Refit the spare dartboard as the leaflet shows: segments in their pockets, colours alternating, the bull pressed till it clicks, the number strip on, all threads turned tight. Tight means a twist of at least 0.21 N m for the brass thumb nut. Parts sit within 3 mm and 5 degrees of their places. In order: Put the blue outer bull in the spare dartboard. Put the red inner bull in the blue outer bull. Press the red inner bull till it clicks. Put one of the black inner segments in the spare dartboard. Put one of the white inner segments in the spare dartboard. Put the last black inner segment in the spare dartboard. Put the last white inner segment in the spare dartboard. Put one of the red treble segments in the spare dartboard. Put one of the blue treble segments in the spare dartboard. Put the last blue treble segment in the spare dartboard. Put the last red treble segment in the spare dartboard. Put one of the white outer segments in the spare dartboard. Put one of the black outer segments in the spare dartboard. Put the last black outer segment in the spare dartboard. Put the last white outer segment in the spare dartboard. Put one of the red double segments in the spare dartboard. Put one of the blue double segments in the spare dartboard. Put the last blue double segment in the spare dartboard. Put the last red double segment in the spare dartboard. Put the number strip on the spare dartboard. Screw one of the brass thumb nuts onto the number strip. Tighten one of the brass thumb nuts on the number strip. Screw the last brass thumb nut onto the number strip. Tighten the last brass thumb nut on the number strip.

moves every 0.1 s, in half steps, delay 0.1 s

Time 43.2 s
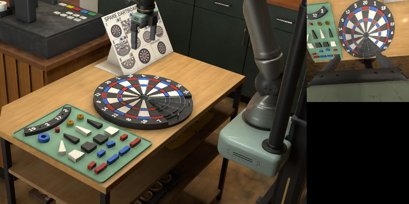C530 R506683672500600500557500582110e592610646

hold
B500503505
B500510518
B500519535
B501527550
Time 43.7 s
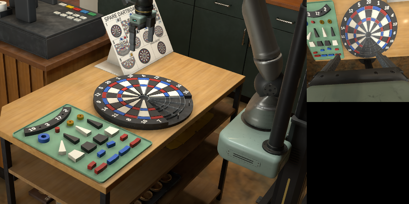C530 R503683665500600500554500584110e591610644

B502532560
B503535565
B505534564
B506530557
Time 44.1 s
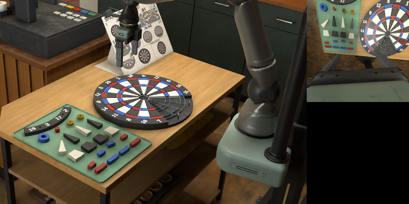C530 R491683629500600500538500593110e581610625

B505523546
B504515531
B503506513
hold
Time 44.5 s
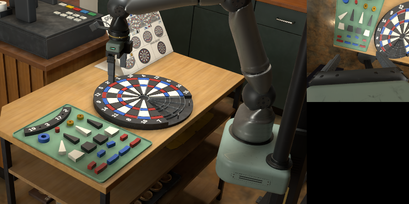C530 R485683604500600500526500597110e574610609

hold
hold
hold
R487508501500498500460
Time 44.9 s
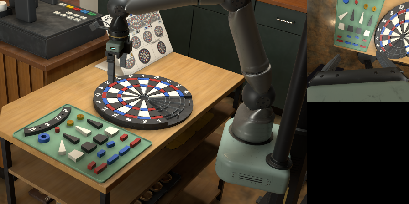C530 R485683605500600500526500596110e574610609

R473516502501496503460
R455530503501494503460
R442536504500494504482
R427548504500494504500
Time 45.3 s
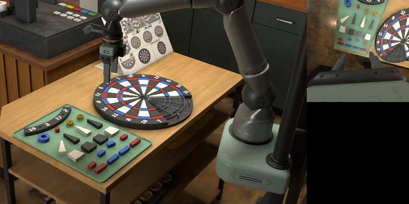C530 R478687605499600500523500597054e569613609

R418556504500492504500
R412562504500492504500
R413564505500492504500
R415566505502492505500
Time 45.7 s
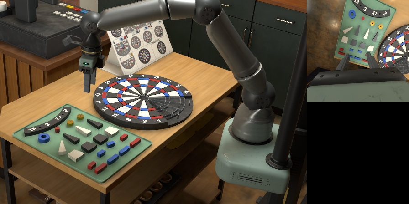C530 R459700606496600500518500598052e553622609

R415566505502492505500
R416568503500492506500
R420572503500492506500
R425574503500492504500
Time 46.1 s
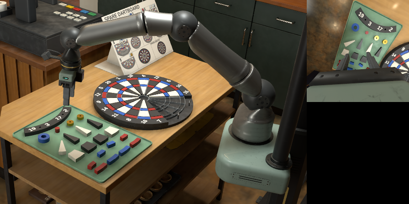C530 R441715607493600501511500599052e536638609

R428578502500492504500
R431582503500492506500
R438584504500494506500
R451582503500494506500
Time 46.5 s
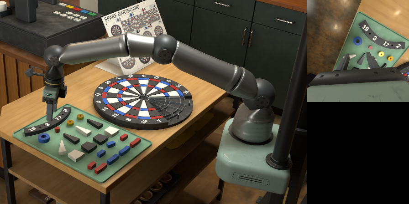C530 R426732608490599500505500600052e523660610

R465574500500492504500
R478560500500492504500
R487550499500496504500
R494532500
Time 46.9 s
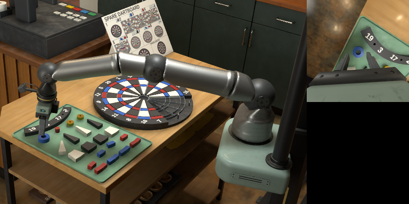C530 R419747608487599500500500600052e517678610

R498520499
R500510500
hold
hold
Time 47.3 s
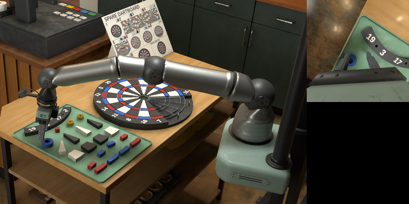C530 R419751608486599500500500600052e516680610

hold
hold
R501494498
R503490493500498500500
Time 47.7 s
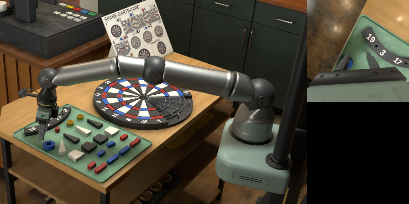C530 R419751608486599500500500600052e516680610

R512492481500496496500
R521496472501494492500
R525500467501492487500
R526500465500490485500
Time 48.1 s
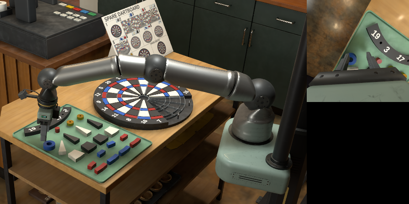C530 R422750604490600500497500600052e517678609

R521504470502492486500
R518504477502494490500
R509508489500496494500
R502506496
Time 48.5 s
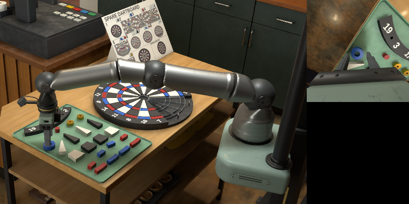C530 R426750598499600500491500600052e516681605

R500506500
hold
R500500500
hold
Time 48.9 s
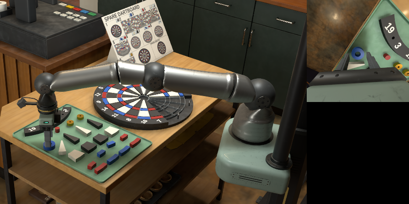C530 R426751598500600500491500600052e516683605

R500502500
R500508500
R500514500
R500514500
R500510500
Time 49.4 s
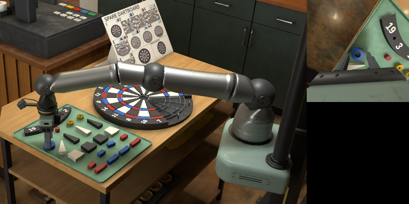C530 R426753598500600500491500600052e516684605

R500506500
R500504500
R500502500500500500460
R500500500500500500460
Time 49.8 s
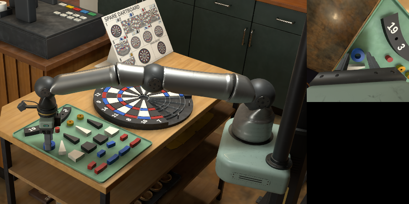C530 R426755598500600500491500600052e516685605

R500500500500500500460
hold
R500498500
R500486500
R501470503
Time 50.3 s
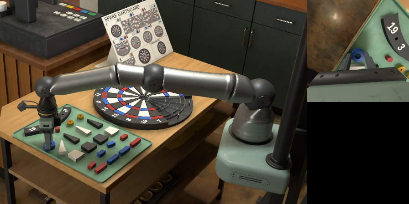C530 R426754598500600500491500600040e516685605

R512454512
R525448528
R545454552
R564472570
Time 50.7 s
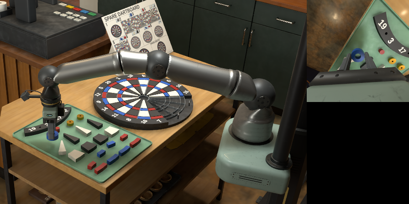C530 R430745602500600500491500600040e518673607

R573486579
R575496580
R573500579
R573500579
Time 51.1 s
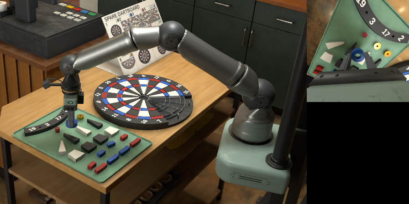C530 R446742619499600500491500600040e528650615

R573500579
R575500580
R575498580
R572500581
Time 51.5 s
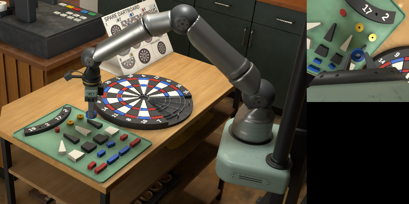C530 R462742637499600500491500600040e538638624

R572500581
R572500581
R573500579
R573500579
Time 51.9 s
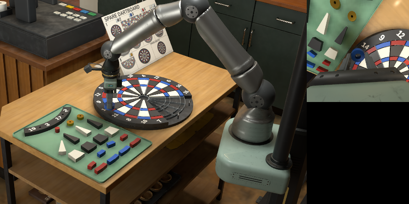C530 R476742652499600500491500600040e547630632

R572498581
R572500581
R573500579
R571500578
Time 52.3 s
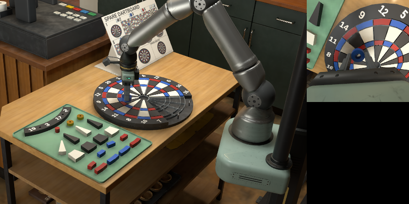C530 R494742672500600500491500600040e555625640

R564502570
R553504559
R540514543
R527524529
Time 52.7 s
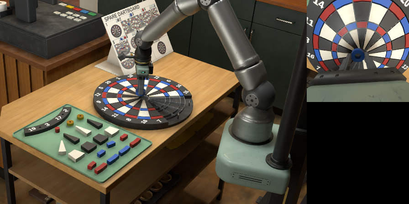C530 R508743687500600500491500600040e562624647

R512524514
R503518503
R500510500
hold
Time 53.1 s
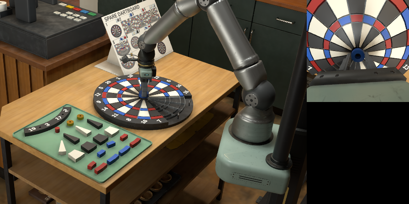C530 R510747689500600500491500600040e562625650

hold
R501504498
R502510496
R501512498
R500512500
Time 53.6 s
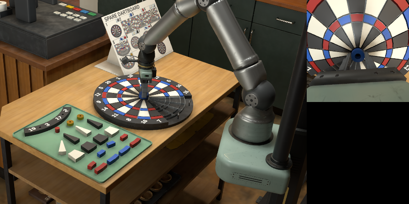C530 R510748689500600500491500600040e561626650

R500510500
R500508500
hold
hold
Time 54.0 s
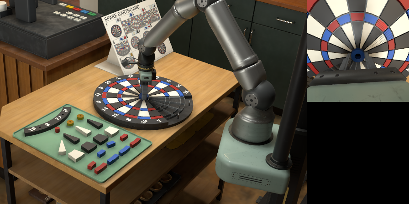C530 R510751689500600500491500600040e560627651

hold
R500500500500500500510
R500500500500500500507
hold
hold
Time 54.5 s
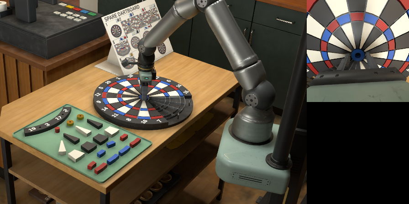C530 R510751689500600500491500600047e560627651

R500492500
R499478497
R486468487500500500480
R466464473500502500500
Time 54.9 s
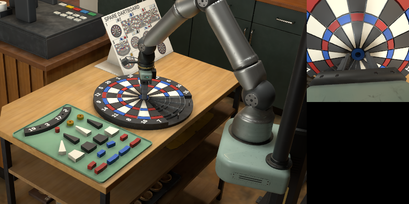C530 R510749689500600500491500600047e561626650

R445472455
R427484441500502500500
R416496432
R415500429498502499500
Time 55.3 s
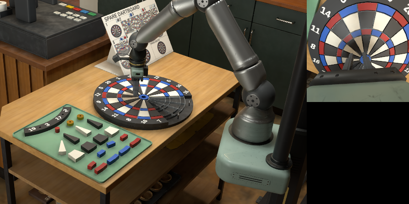C530 R499743680500600500492500600027e558625644

R414500431500504500500
R414500431
R415500429500502500500
R414500431
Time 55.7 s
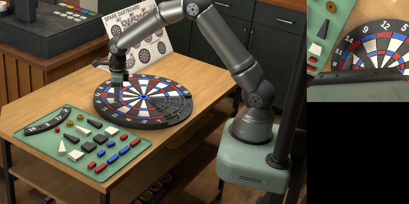C530 R480743664500600500494500600027e548631637

R414500431499502502500
R414500431499504502500
R414500431
R415502429500502500500
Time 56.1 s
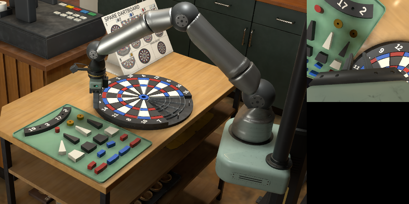C530 R461742649500600500496500600027e538639631

R415500429
R414502431499502502500
R421506436499502502500
R430512444500502500500
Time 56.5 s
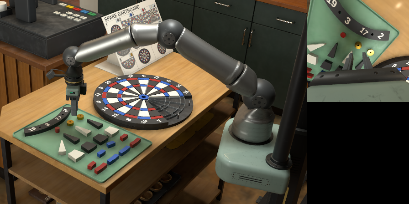C530 R442743633500600500498500600027e527654623

R446520458500502500500
R464530472499502502500
R480530485
R492526494
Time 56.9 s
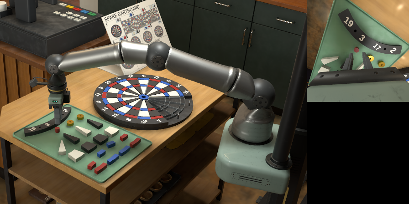C530 R430747623501600500499500600027e519672618

R496516498
hold
hold
hold
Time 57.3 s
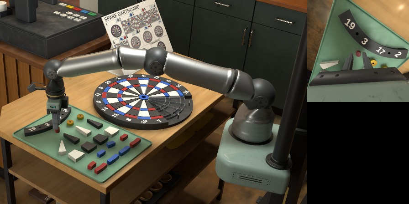C530 R429751623500600499499501600027e518675618

hold
R501508503
R503514503
R503516503
R502512501502502501500
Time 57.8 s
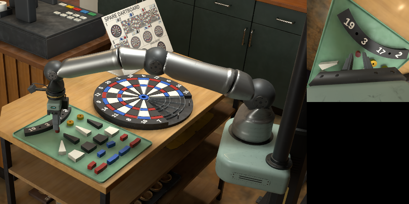C530 R429752623500600499499501600027e518675618

R500508500
R498502499500500500500
R500502500
hold
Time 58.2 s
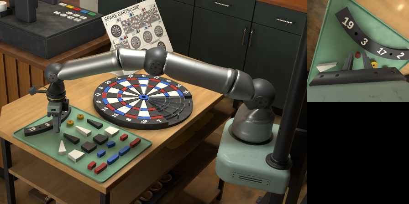C530 R429754623500600500500500600027e518675618

hold
R500500500500500500473
hold
hold
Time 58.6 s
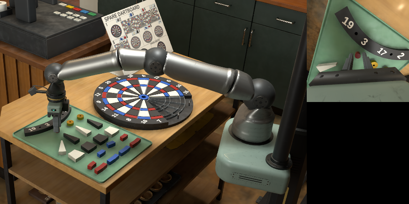C530 R430754623500600500500500600026e518675618

hold
R500496500
R500484500
R501468503
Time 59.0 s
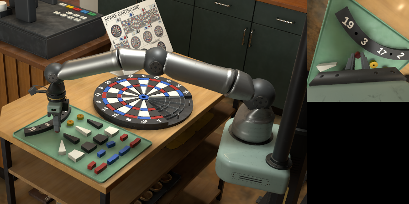C530 R430754623500600500500500600016e518675618

R514454513
R532450527
R557458546
R576474561
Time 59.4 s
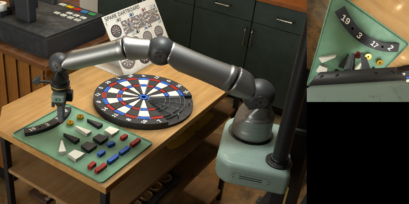C530 R434744627499600500500500600016e521665620

R586488569
R588496570
R588500570
R587500572
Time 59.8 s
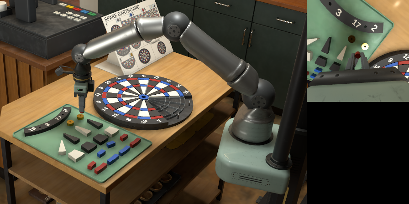C530 R453742642499600500500500600016e532645627

R587500572
R585500571
R586498569
R588500570
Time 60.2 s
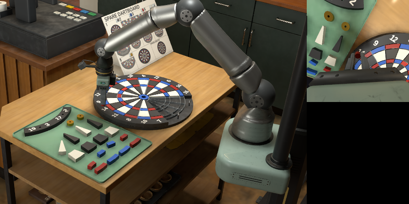C530 R472742658500600500500500600016e543634634

R588500570
R587500572
R585498571
R584500568
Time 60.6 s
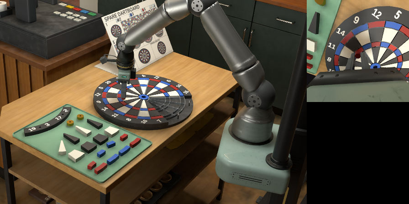C530 R492742674500600500500500600016e554627641

R576502562
R564504553
R548512540
R534520527
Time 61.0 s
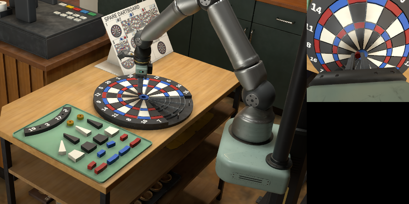C530 R507742686500600500500500600016e562624646

R516522513
R505518504
R500512500
hold
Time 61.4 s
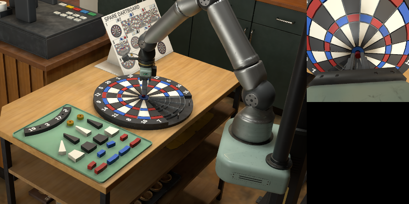C530 R510747689500600500500500600016e562625649

hold
hold
R500506500
R500514500
R500516500
